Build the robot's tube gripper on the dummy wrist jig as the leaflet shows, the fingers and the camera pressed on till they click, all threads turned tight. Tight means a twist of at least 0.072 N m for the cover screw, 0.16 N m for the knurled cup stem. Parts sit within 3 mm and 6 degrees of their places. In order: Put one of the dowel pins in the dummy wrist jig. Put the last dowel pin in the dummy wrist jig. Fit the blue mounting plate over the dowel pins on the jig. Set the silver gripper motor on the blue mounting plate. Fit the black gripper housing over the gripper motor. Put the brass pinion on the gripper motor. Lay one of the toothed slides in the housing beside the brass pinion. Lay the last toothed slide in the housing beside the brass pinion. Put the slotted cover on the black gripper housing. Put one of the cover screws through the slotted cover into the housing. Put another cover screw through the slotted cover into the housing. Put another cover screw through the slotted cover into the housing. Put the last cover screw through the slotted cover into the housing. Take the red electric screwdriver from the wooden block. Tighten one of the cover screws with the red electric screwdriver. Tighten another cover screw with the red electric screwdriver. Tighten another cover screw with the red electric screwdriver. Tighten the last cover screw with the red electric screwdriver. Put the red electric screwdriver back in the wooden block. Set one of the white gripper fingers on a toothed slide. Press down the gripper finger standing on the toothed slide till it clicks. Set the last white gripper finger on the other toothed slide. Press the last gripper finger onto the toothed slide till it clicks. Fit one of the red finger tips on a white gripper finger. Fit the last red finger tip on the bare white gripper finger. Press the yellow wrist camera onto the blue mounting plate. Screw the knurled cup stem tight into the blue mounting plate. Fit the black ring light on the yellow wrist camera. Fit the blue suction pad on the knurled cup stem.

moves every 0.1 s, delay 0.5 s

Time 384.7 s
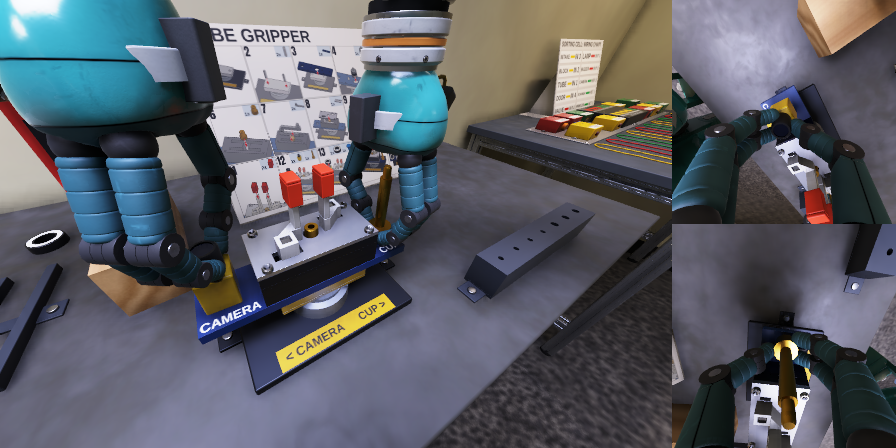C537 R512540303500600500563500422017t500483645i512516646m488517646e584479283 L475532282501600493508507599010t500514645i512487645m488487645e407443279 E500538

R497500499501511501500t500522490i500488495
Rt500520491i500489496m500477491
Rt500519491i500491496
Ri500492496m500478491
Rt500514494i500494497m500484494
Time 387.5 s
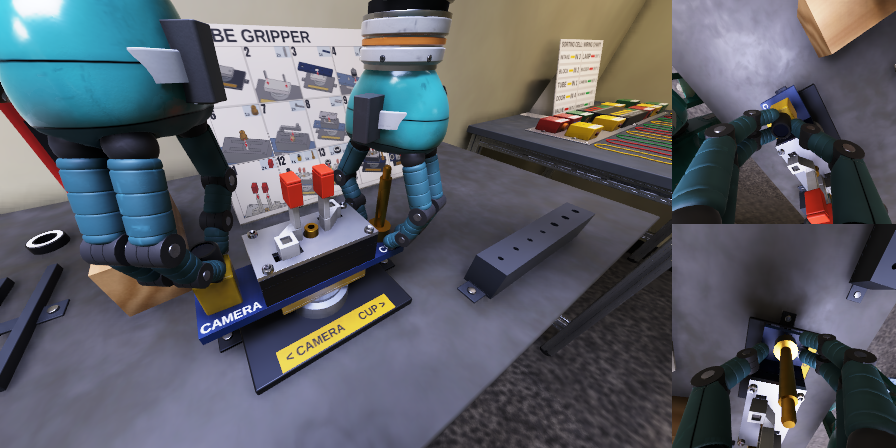C537 R512540303500600500573500432032t500475645i512524646m488524647e584478283 L475532282501600493508507599010t500514645i512487645m488487645e407443279 E500538

R500500500500501500500t500521490i500485493m500484493
R500500500500503500500t500527486i500479491m500479491
R500500500500507500500i500481492
R500499500500511500500t500526486i500480491m500479491
R500499500500517500500t500526486
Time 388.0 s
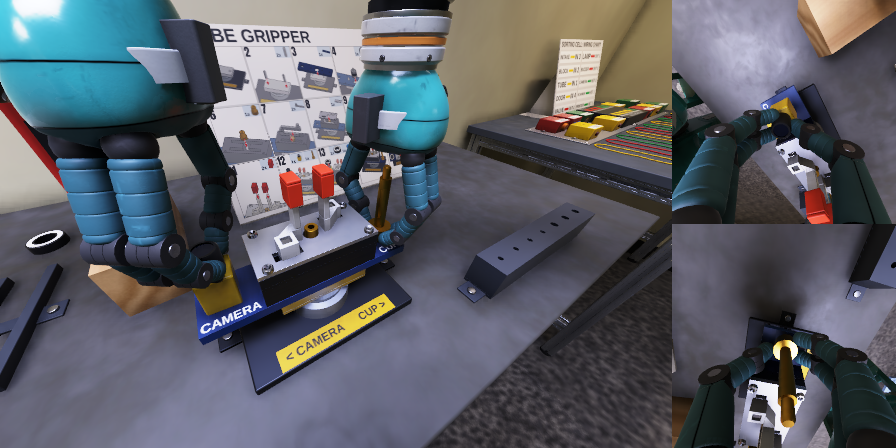C537 R512540303500600500573500431020t500481646i512518647m488518647e584478283 L475532282501600493508507599010t500514645i512487645m488487645e407443279 E500538

R500499501500522500500i500479491m500478490
R499499501501524500500
R499499501501524501500
R498499500500521501500i500482492m500475489
R497499500500518500500
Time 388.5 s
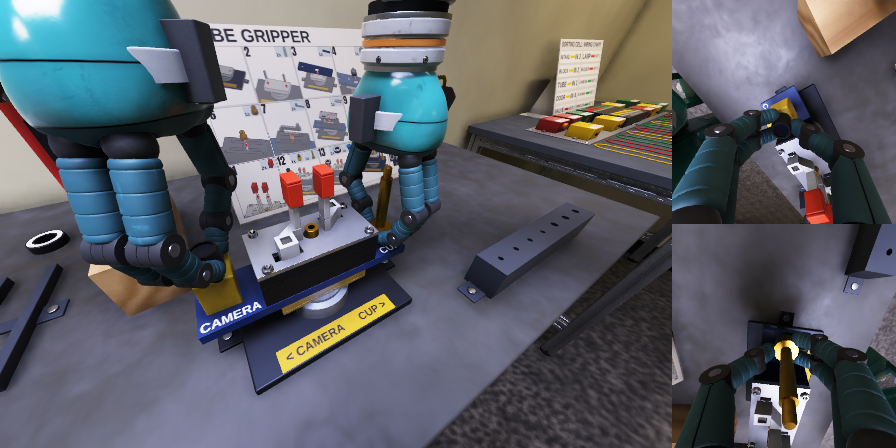C537 R512540303500600499563499422016t500483644i512516645m488517646e584479283 L475532282501600493508507599010t500514645i512487645m488487645e407443279 E500538

R496499499500511500500
R496499499i500486493m500473488
hold
hold
Rt500513494i500493497m500486495
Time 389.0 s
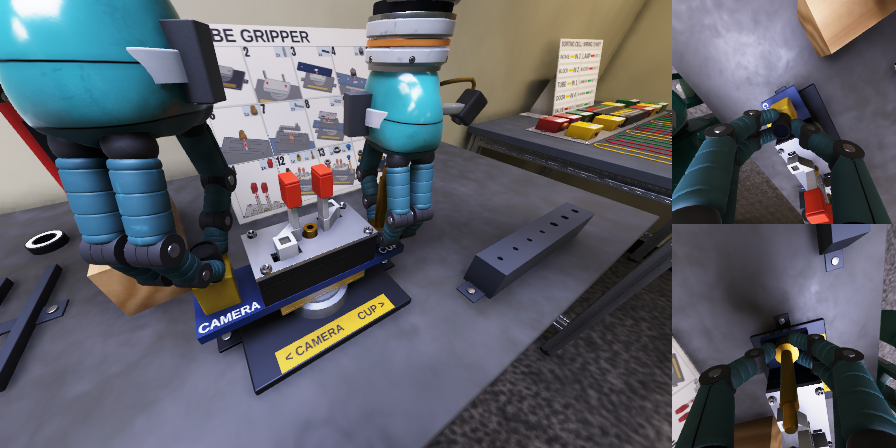C537 R513540303500600500527500404015t500484644i512513645m488519646e585480282 L475532282500600493508507599010t500514645i512487645m488487645e407443279 E500538

R495499499500500501500t500501500i500499500m500499500
R495499499500499501500t500498500i500502500m500501500
R496499499500498501500t500497500i500503500m500502500
R496499499500496501500t500497500i500504500m500503500
R496500499500493501500t500497500i500503500m500503500
R497500500500485500500i500502499m500501500
R498500500500477500500
R499500500500474500500t500501500
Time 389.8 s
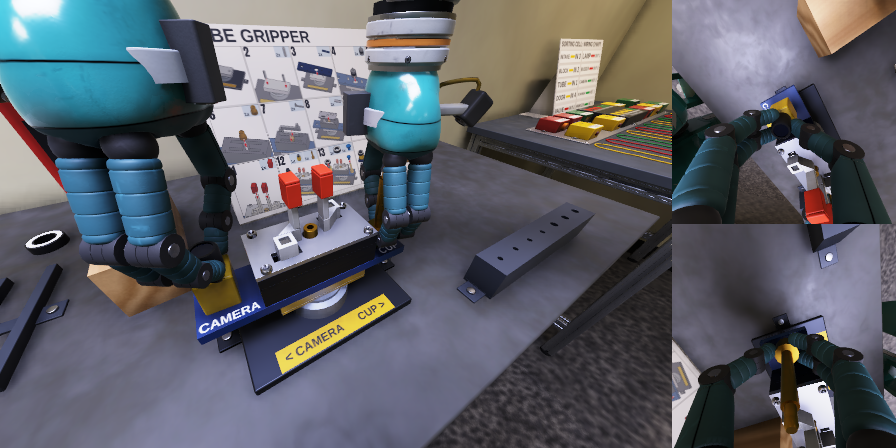C537 R513540303500600499522499402018t500482644i512513645m488521647e584480282 L475532282500600493508507599010t500514645i512487645m488487645e407443279 E500538

R500500500500475500500t500501500i500498499
R500500500500478500500
R500500500500482500500i500497499
R500500500500490500500i500497499
Ri500497499
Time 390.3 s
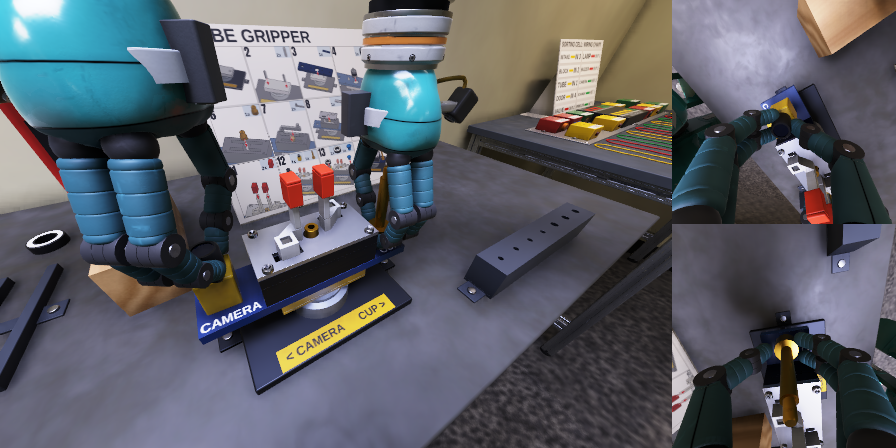C537 R512540303500600499544500410026t500479644i512520645m488524647e584480283 L475532282501600493508507599010t500514645i512487645m488487645e407443279 E500538

hold
R500500500500500500500i500497500
Rt500501502i500503502m500496500
Ri500504502m500495500
Rt500502501
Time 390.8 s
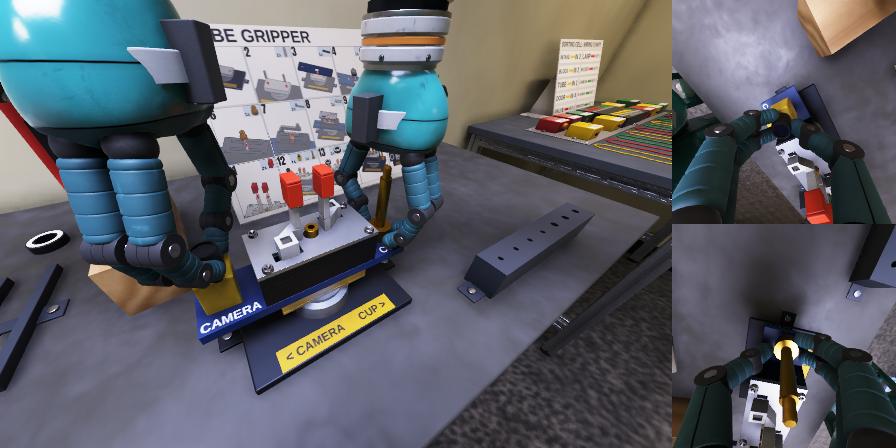C537 R512540303500600500573500431025t500480644i512519645m488524647e584479283 L475532282501600493508507599010t500514645i512487645m488487645e407443279 E500538

Rt500503500m500495500
Rt500505498i500496499m500496499 Lt500473485i500521490
R500500500500501500500t500515494i500488496m500489496
Rt500518492i500486495m500487495
R500500500500501500500t500518492i500487496m500486495
R500500500500503500500t500520491i500486495m500484494e501497501
R500500500500507500500
R500500500500511500500t500520491i500486495m500483494
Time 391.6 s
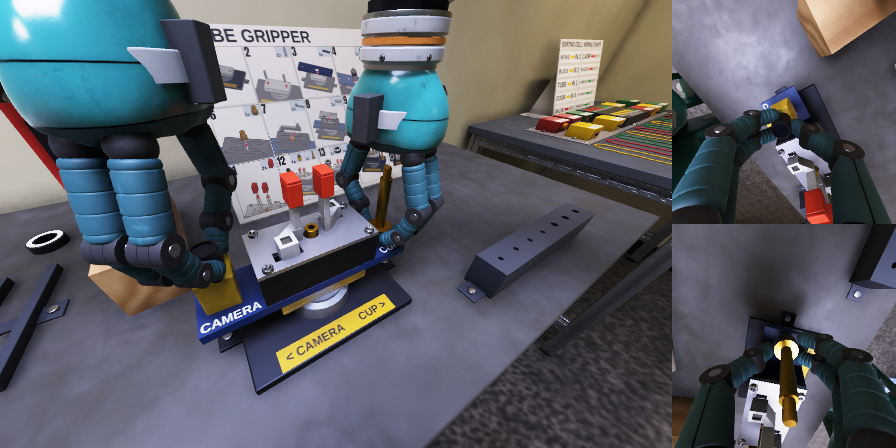C537 R512540303500600500573500432022t500481645i512522646m488519647e584479283 L475532282501600493508507599010t500514645i512487645m488486645e407443279 E500538

R500499500500516500500t500523489i500483494m500481492
R500499500500521500500t500525487i500481493m500479491
R500500501500524500500t500527486i500480492m500476490
R499500501501524501500t500526486
R498499500501522501500i500483493
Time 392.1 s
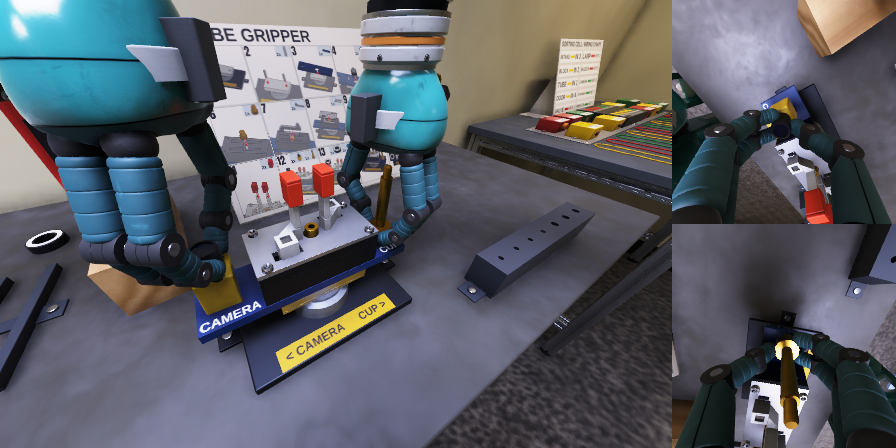C537 R512540303500600500569500427017t500484645i512518645m488518646e584478283 L475532282501600493508507599010t500514645i512487645m488486645e407443279 E500538

R498499500500518500500t500524488i500484494m500475490
R497500499500511500500t500523488i500487495m500476490
Rt500522489i500489495
Rt500521490i500491496m500477491
Rt500520490
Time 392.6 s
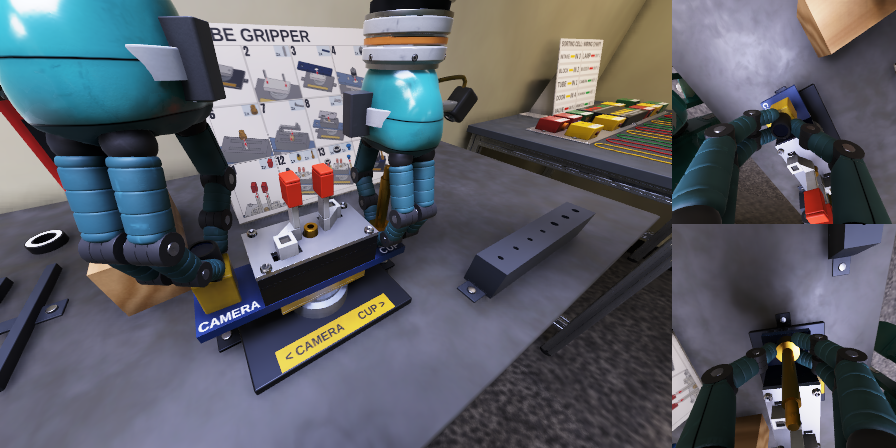C537 R512540303500600500537500407016t500485644i512516645m488520646e584479283 L475532282500600493507507599010t500514645i512487645m488486645e407443279 E500538

Rt500515494i500494498m500483494
Rt500505498i500498499m500494498
R495500499500500501500t500499500i500501500m500501500
R495500499500499501500t500498500i500502500m500502500
R495500499500498501500t500497500i500503500m500503500
R496500499500496500500t500496500i500503500m500504500
R497500500500492500500t500493500i500506500m500505500
R498500500500485501500i500507501
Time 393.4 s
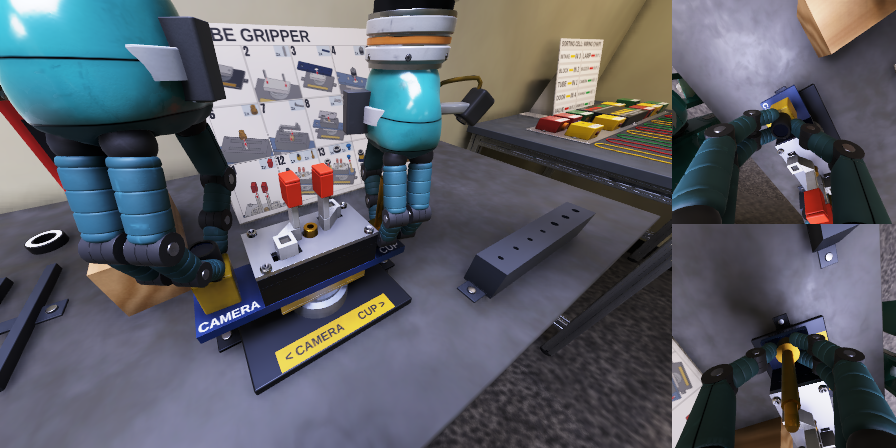C537 R513540303500600500521500402016t500484645i512514645m488521647e585480283 L475532282500600493507507599010t500514645i512487645m488486645e407443279 E500538

R499500500500478501500i500507501
R500500500500475500500t500498501m500498500
R500500500500475500500i500501500
R500500500500477500500i500499500
R500500500500482500500
